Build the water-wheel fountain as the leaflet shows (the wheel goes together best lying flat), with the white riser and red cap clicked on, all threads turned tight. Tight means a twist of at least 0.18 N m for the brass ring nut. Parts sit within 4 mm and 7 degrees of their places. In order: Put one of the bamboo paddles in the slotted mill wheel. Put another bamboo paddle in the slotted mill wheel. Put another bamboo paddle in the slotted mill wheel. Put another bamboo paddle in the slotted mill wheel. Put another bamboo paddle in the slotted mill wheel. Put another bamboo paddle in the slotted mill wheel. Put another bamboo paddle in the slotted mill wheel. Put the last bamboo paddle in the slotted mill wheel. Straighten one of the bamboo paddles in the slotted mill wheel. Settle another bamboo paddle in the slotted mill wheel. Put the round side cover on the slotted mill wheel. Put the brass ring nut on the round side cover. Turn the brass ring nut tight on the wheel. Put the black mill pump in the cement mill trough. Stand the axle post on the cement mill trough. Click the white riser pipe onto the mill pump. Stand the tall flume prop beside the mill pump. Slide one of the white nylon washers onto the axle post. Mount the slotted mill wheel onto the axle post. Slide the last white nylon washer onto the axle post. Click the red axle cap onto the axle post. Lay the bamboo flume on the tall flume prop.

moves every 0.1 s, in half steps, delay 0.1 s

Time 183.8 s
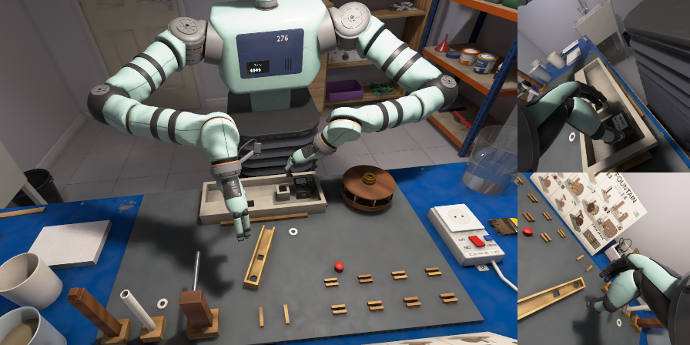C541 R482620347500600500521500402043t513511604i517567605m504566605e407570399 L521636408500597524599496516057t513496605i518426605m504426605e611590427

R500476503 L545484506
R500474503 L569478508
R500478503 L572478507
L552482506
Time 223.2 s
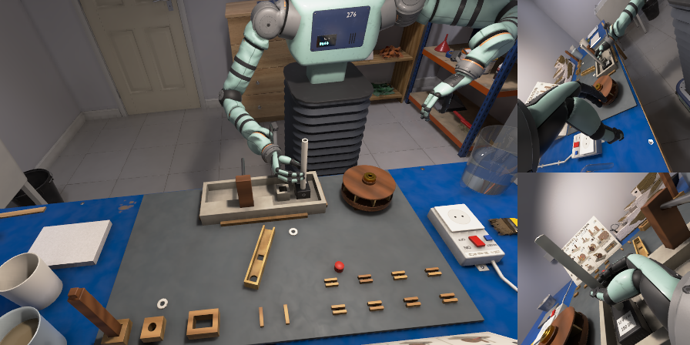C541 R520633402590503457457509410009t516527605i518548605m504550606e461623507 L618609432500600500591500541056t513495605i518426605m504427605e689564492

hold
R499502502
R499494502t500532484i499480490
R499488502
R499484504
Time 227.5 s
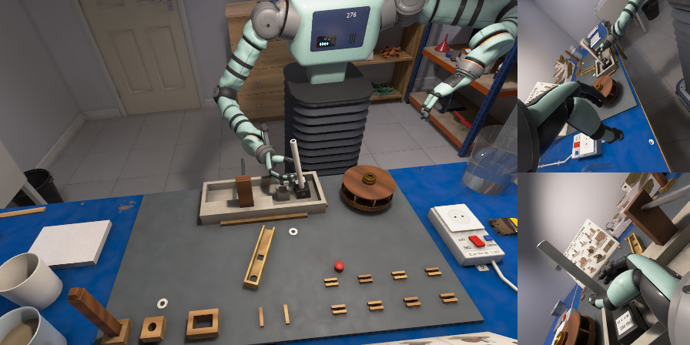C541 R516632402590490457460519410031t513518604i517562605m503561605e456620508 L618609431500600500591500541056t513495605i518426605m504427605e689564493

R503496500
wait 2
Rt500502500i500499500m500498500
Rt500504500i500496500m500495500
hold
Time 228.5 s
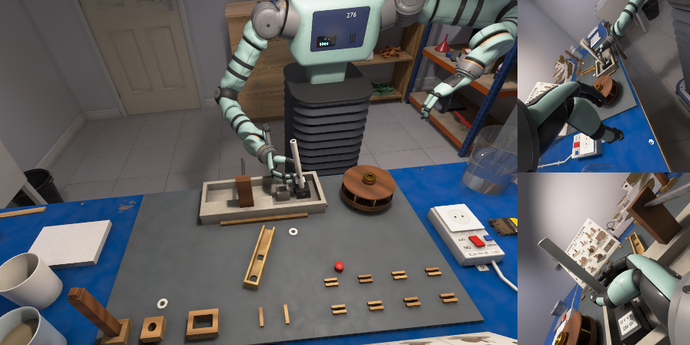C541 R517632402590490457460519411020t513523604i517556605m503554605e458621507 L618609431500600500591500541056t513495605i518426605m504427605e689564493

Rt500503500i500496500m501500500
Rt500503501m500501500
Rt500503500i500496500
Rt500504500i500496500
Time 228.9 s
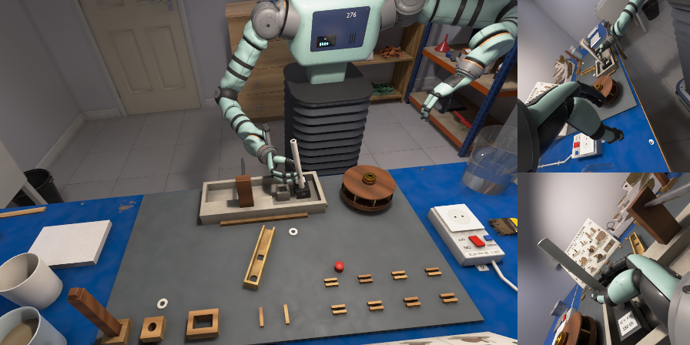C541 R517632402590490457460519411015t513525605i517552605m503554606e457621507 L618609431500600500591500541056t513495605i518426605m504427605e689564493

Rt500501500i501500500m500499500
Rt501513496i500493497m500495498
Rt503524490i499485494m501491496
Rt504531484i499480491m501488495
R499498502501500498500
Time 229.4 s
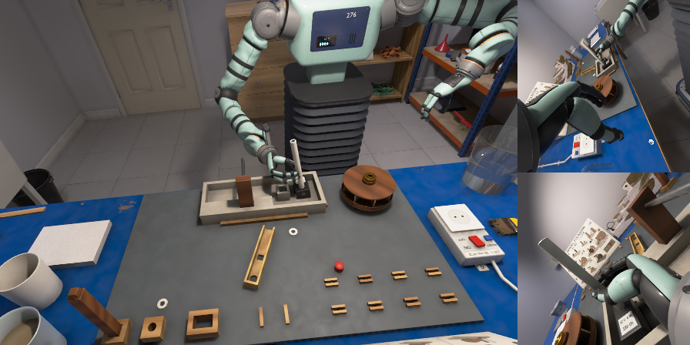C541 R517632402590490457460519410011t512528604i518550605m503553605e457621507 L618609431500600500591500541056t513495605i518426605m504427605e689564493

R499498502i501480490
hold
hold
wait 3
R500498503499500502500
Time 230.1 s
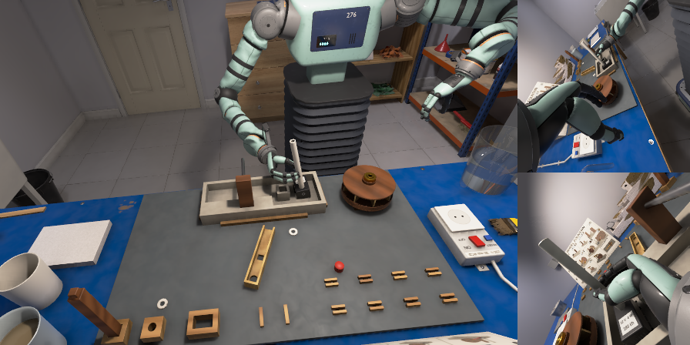C541 R517631402590490457460519411009t511529604i515550604m504552605e457621507 L618609431500600500591500541056t513495605i518426605m504427605e689564493

R499496502
R496494502
R496492502500500503500
R496492502
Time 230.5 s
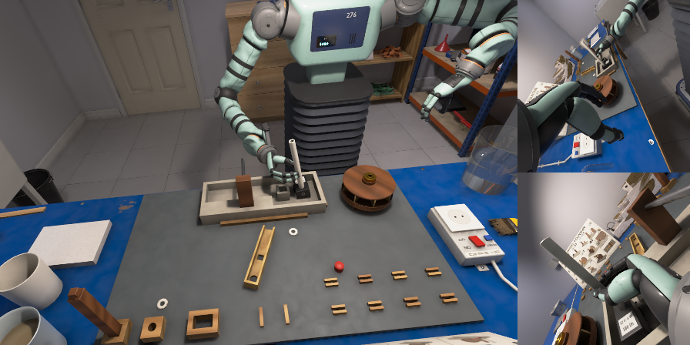C541 R516631402590491457459519410009t511529604i515550604m504552605e457621507 L618609431500600500591500541056t513495605i518426605m504427605e689564493

R497494503499500502500
hold
hold
hold
R504494501501500506500
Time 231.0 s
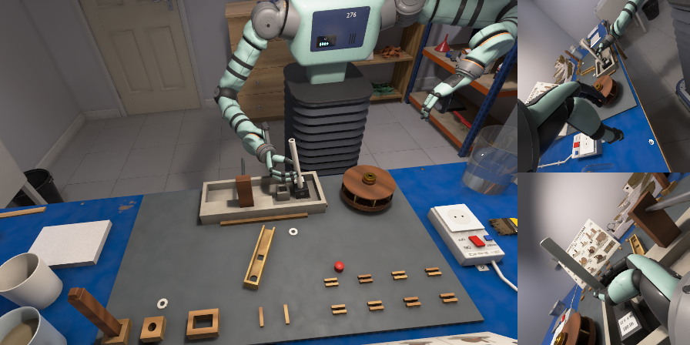C541 R516631402590492457459518410009t511529604i515550604m504552605e457620507 L618609431500600500591500541056t513495605i518426605m504427605e689564493

R507494501500500510500
R509496502500500513500
R512496502500500513500
R513496503500502513500
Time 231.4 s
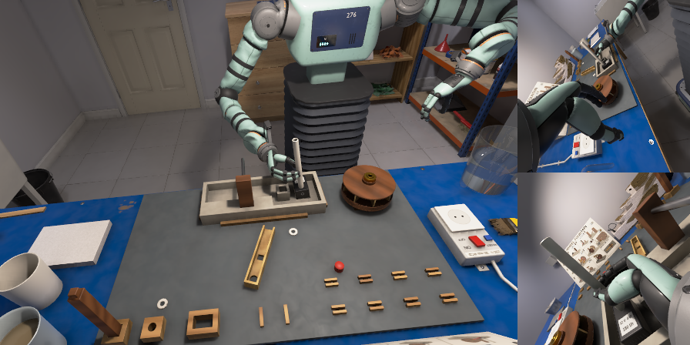C541 R517631402590496457458515410009t511529604i515550604m504552605e458621508 L618609431500600500591500541056t513495605i518426605m504427605e689564493

R510496503498502512500
R506498502498500509500
R506498502501500506500
R503498503500500503500
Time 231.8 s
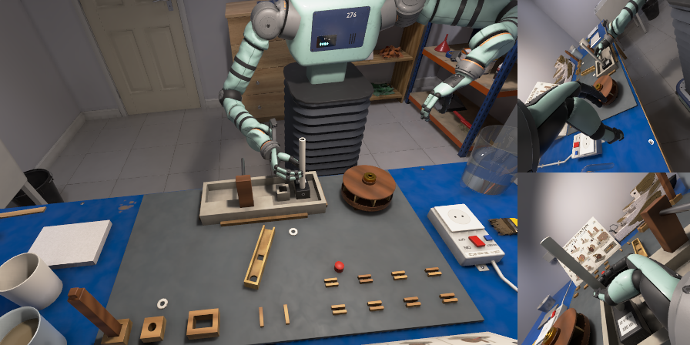C541 R520631402590505457456510411009t511529604i515550604m504552605e461623509 L618609431500600500591500541056t513495605i518426605m504427605e689564493

hold
R500498503
Rt506529485i502479490
hold
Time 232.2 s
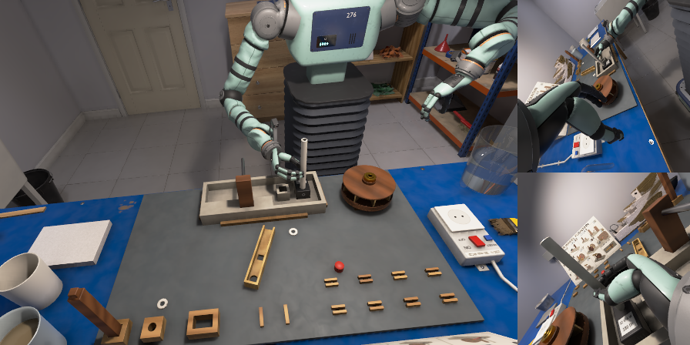C541 R520631402590506457456510411009t511529604i515550604m504552605e462624509 L618609431500600500591500541056t513495605i518426605m504427605e689564493

hold
Ri500480491m500488495
R499498502t503516494i500490496m500494497
Rt499500500i499500500m500499500
Rt500499500i500501500m500501500
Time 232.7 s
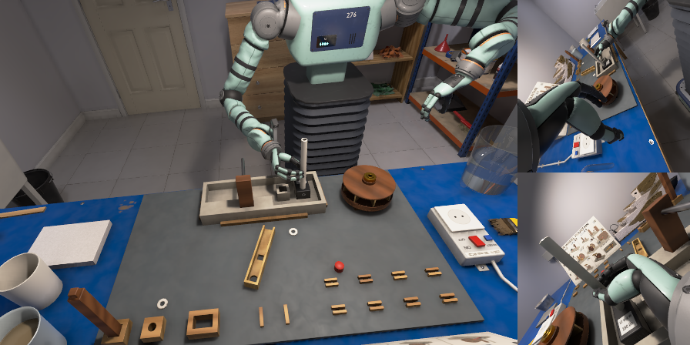C541 R520632402590506457456510411010t512529604i517551605m504552605e462624509 L618609431500600500591500541056t513495605i518426605m504427605e689564493

Rt500499500i500501500m500502500
Rt500499500i500502500m500502500
Rt500498500i500502500m500503500
Rt501491500i500509500m500508500
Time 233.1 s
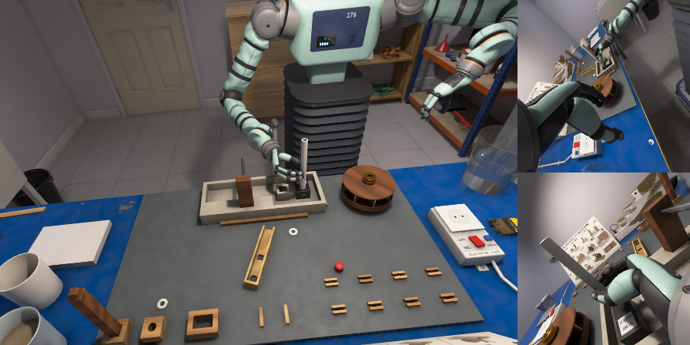C541 R520631402590506457456510411015t511526604i517553605m504555606e462624509 L618609431500600500591500541056t513495605i518426605m504427605e689564493

Rt501490500i501510500
Ri501507500
hold
hold
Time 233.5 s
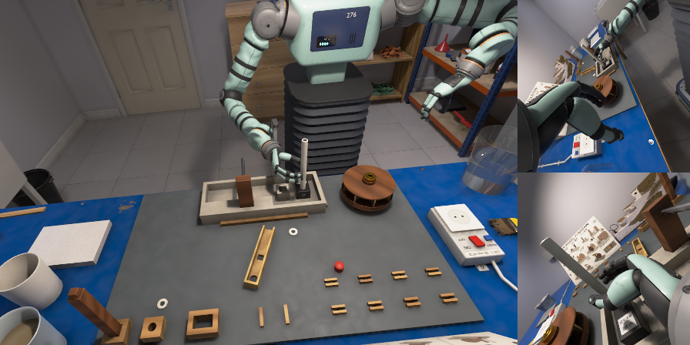C541 R520631402590506457456510411032t512517604i517562605m504562606e462624509 L618609431500600500591500541056t513495605i518426605m504427605e689564493

hold
hold
R499496502501500498500
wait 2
R496498505499500502500
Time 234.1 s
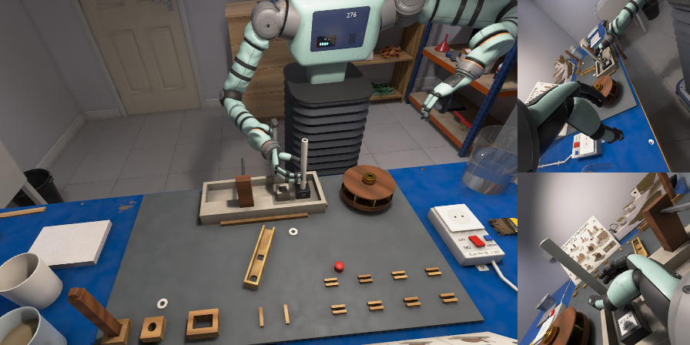C541 R520631402590506457456511411034t512516604i518563605m504563606e462624509 L618609431500600500591500541056t513495605i518426605m504427605e689564493

R485496509
R472494516
R455494523
R452494523
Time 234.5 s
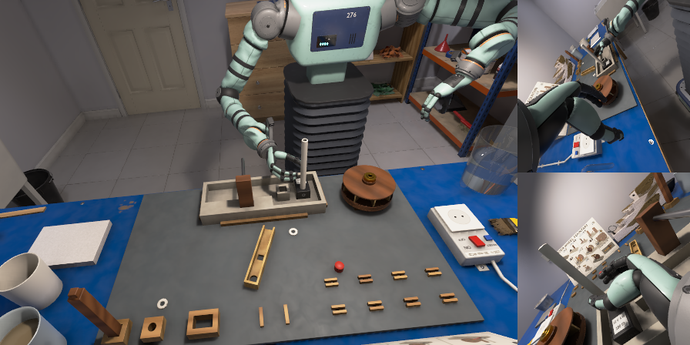C541 R516631404590506457456510411034t512516604i518563605m504563606e459622511 L618609431500600500591500541056t513495605i518426605m504427605e689564493

R465494518
R480496512
hold
hold
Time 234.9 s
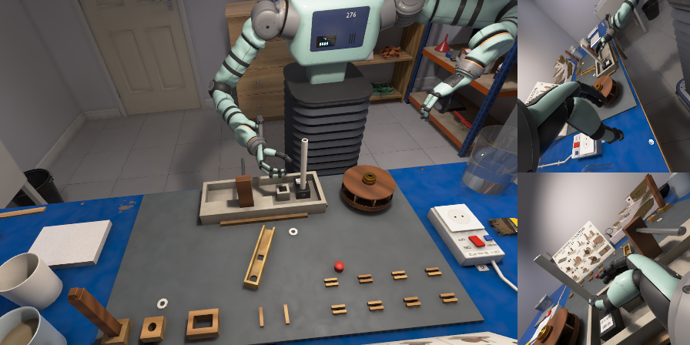C541 R509631408590506457456510411034t512516604i518563605m504563606e452617514 L618609431500600500591500541056t513495605i518426605m504427605e689564493

hold
R501480493501496508500
R503458484502494520500
R505430468503488534500e459450440
R510402454507484548500e436408401
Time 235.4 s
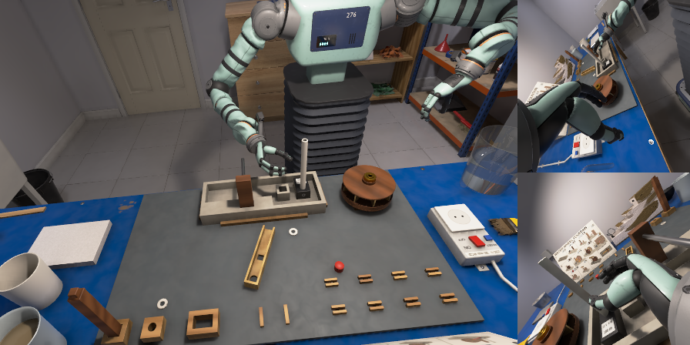C541 R509627406590513459458508410034t512516604i518563605m504563606e449615511 L618609431500600500591500541056t513495605i518426605m504427605e689564493

R512388445508482556500e437368378
R513382443507480560500e454340374
R512378445508480563500e481338381
R505382447508480563500
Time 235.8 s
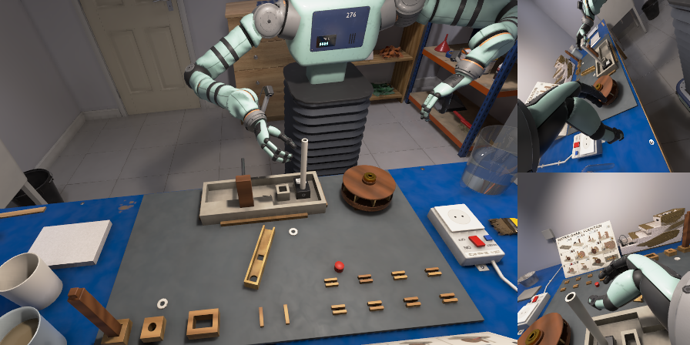C541 R512609396584545471468499405034t512516604i518563605m504563606e437588487 L618609431500600500591500541056t513495605i518426605m504427605e689564493

R482412456509480562500
R456450474509480562500
R450506516509478562500
R457554555509478562500
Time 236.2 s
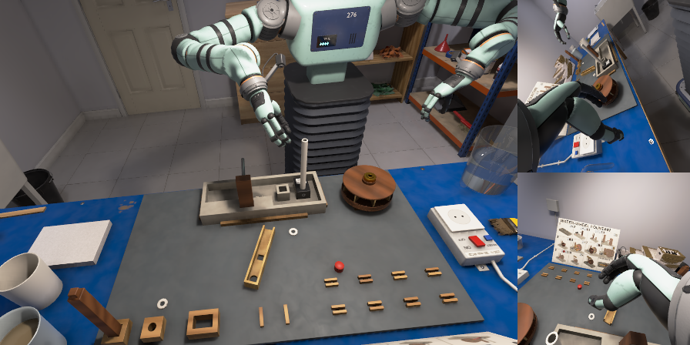C541 R507589385553584487486494401034t512516604i518563605m504563606e439563471 L618609431500600500591500541056t513495605i518426605m504427605e689564493

R464572572509480559500
R468572570507482555500
R480556553505488541500
R490534534505492525500
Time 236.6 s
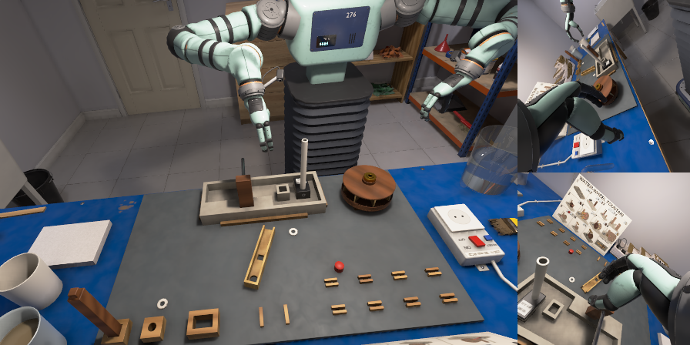C541 R497604398512599498504497400034t512516604i518563605m504563606e436560475 L618609431500600500591500541056t513495605i518426605m504427605e689564493

R497514516503496513500
R499504507
hold
hold
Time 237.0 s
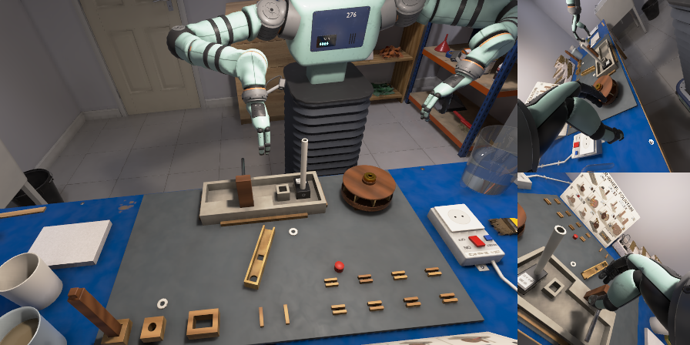C541 R495609403500600500508500400034t512516604i518563605m504563606e436560475 L618609431500600500591500541056t513495605i518426605m504427605e689564493

hold
hold
B501498500
B504492500
R497498500 B508483500
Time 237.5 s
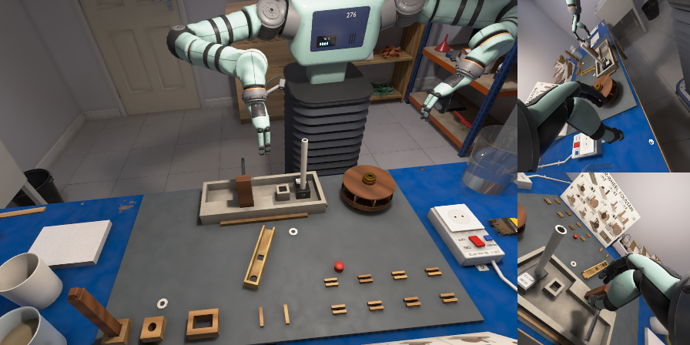C541 R495609403500600500508500400034t512516604i518563605m504563606e436560475 L618609431500600500591500541056t513495605i518426605m504427605e689564492

B513474500
B517466499
B521459499
B524453499
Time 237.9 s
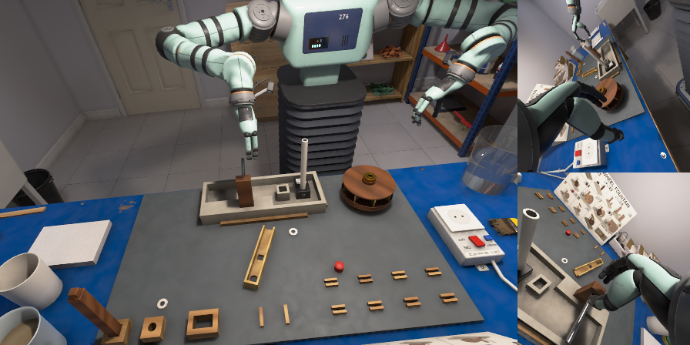C541 R485608397500600500508500400034t512516604i518563605m504563606e426560469 L608609425500600500591500541056t513495605i518426605m504427605e678564486

B526447499
B528444499
B530441499
B530440499
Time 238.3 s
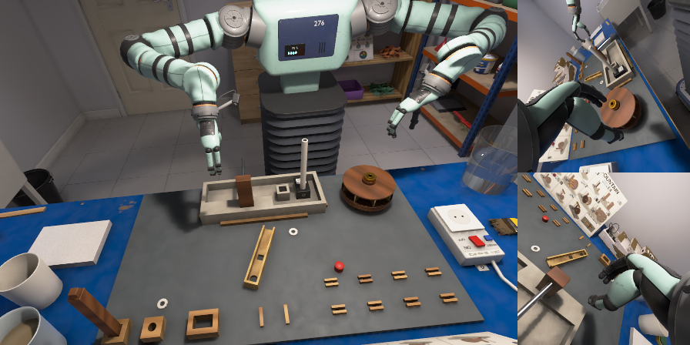C541 R462609383500600500507500400034t512516604i518563605m504563606e404560456 L586609412500600500591500540056t513495605i518426605m504427605e657564473

B530441499
B529442499
B527445499
B525450499
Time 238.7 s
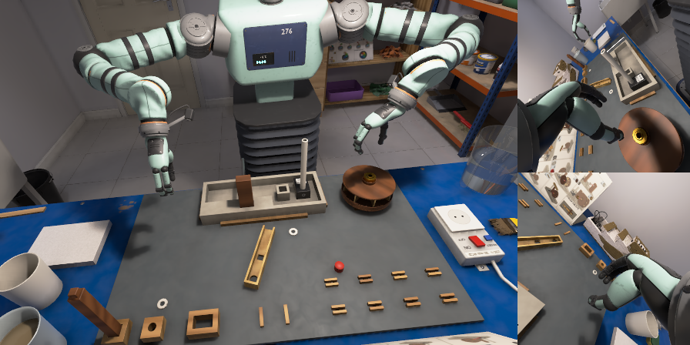C541 R439609370500600500507500400034t512516604i518563605m504563606e378560441 L563609398500600500592500540056t513495605i518426605m504427605e632564457

B522456499
B519463500
B515470500
B511478500
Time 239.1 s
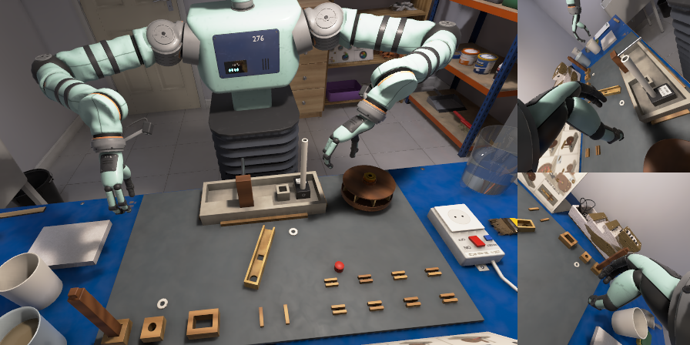C541 R416609357500600500507500400034t512516604i518563605m504563606e359560430 L540609385500600500592500540056t513495605i518426605m504427605e613564446

B507487500
hold
hold
R506490489t500499500i500501500m500501499 B500500500
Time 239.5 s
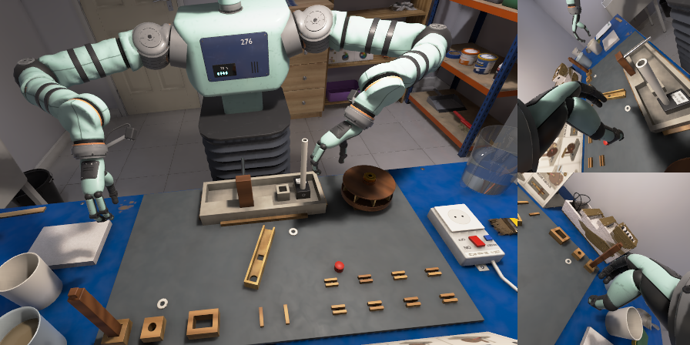C541 R410609353500600500507500400034t512516604i518563605m504563606e353560426 L534609381500600500592500540056t513495605i518426605m504427605e606564442

R503486468t500498500i500502500m500502499
R498480439m500502500
R500474415
R506472399
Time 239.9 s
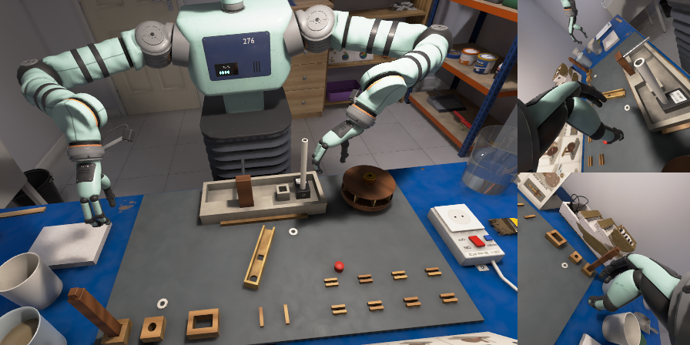C541 R411606346500600500507500400037t512515604i518564605m504564605e356562422 L534609381500600500592500540056t513495605i518426605m504427605e606564442

R509472391
R509474388
R508478393
R505490409
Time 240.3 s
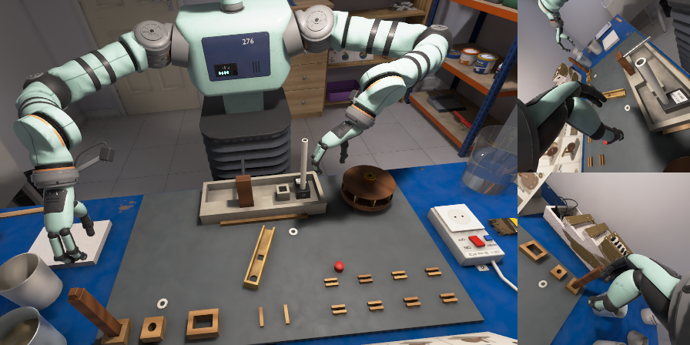C541 R413601322500600501507501400038t512514604i518565605m504565605e369564407 L534609381500600500592500540056t513495605i518426605m504427605e606564442

R502504432
R501516464496500502500
R500522490
R499516502
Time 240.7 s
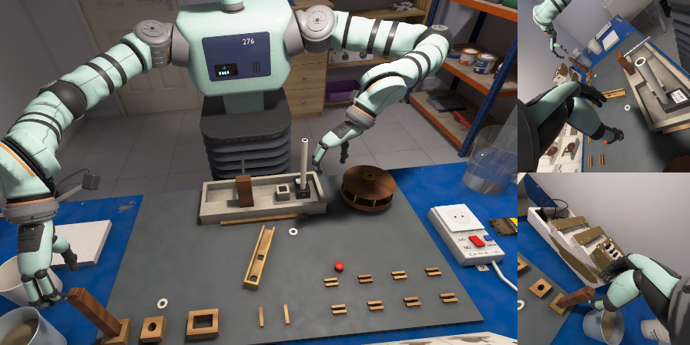C541 R414602307500600501507501400038t512514604i518565605m504565605e382566398 L534609381500600500592500540056t513495605i518426605m504427605e606564442

hold
hold
hold
R499508502
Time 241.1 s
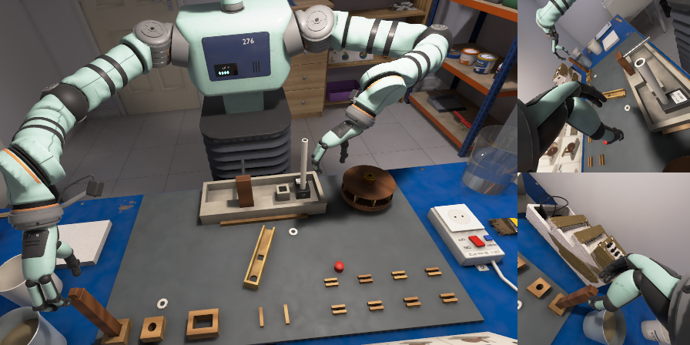C541 R414605306500600500507500400038t512514604i518565605m504565605e382567398 L534609381500600500592500540056t513495605i518426605m504427605e606564442

R496520502
R495528503501498498500
R495532503
R497528503
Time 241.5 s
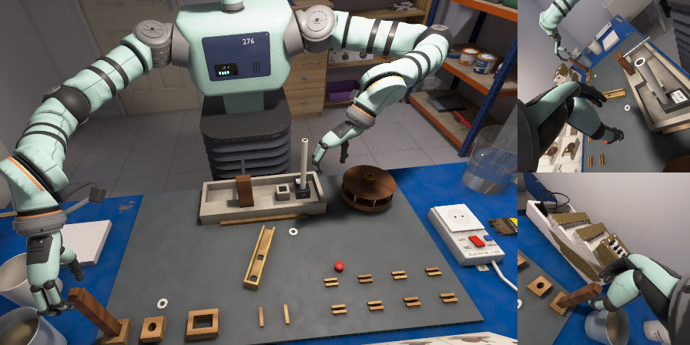C541 R413609306500600500508500400038t512514604i518565605m504565605e383569398 L534609381500600500592500540056t513495605i518426605m504427605e606564442

R500522503
R500510503
hold
hold
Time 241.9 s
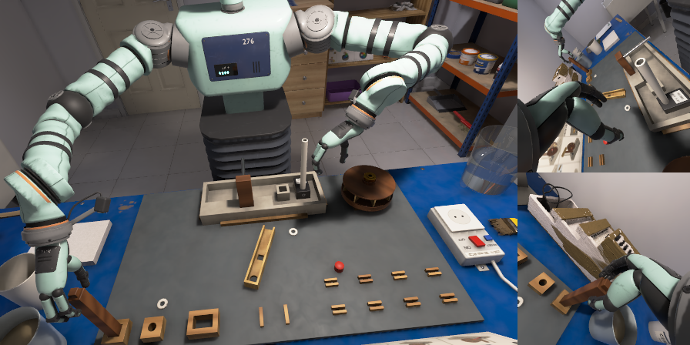C541 R413615306500600500508500400038t512514604i518565605m504565605e383572398 L534609381500600500592500540056t513495605i518426605m504427605e606564442

Rt501505500i500494500m500494500
Rt501513501i501492501m499491501
Rt502516500i501492501m500491501
Rt502517499i500492501m500490500
Rt502516498i499491500m500489499
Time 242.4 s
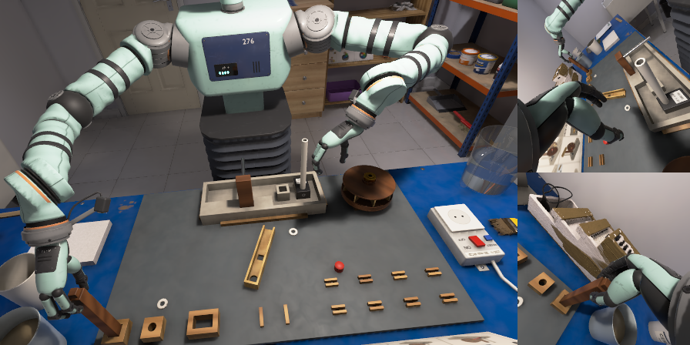C541 R413614306500600500508500400020t513524605i519558606m503557606e383572398 L534609381500600500592500540056t513495605i518426605m504427605e606564442

Rt502521494i499490499m500489498
Rt502526491i499487497m501487496
Rt501526491m501488496
Rt500526491
Rt499527490
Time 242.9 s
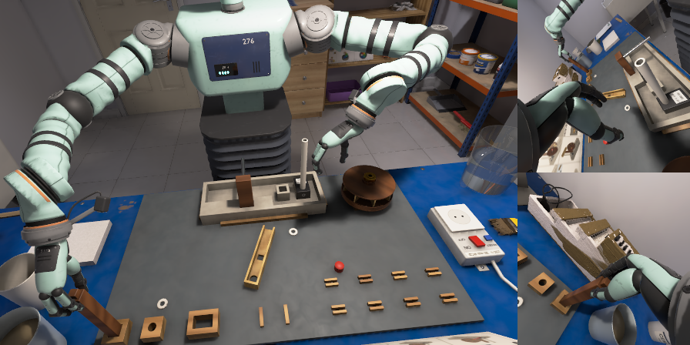C541 R413614306500600500508500400016t514527606i518556608m503555608e383571398 L534609381500600500592500540056t513495605i518426605m504427605e606564442

hold
hold
R500484503
R502466504500498500500
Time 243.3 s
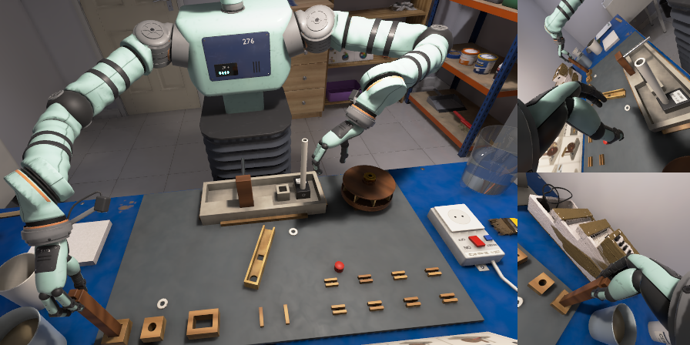C541 R413614306500600500508500400016t513527606i518556608m503556608e383571398 L534609381500600500592500540056t513495605i518426605m504427605e606564442

R518450512497484500500
R538442523496468502500
R562444538496448505500
R583450550496428505500
